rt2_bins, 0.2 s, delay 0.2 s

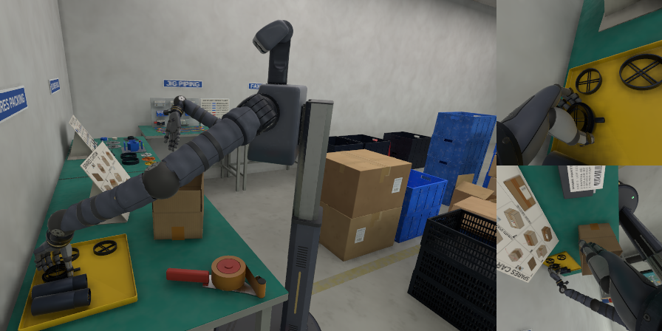R 621 -112 359, 20 97 -10, -41 -1 -91, 30, tips 56 104 74, 27 144 97, 4 153 102, -18 145 98, -40 121 88. L 595 492 26, -5 1 -100, -96 26 5, 70, tips 16 -3 126, 21 -87 126, 4 -91 125, -13 -88 122, -28 -89 109. Base. Camera -144 1045 625, 25 -92 -30, -96 -28 5

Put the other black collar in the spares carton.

0 128 128 128 128 128 128 178 128 128 128 128 128 128 128 128 128 128 128 128 128 128 128 121 105 153 127 131 120 135 128 127 127 128 129 128 128 130 128 128 129 128 128 131 128 128 128 128
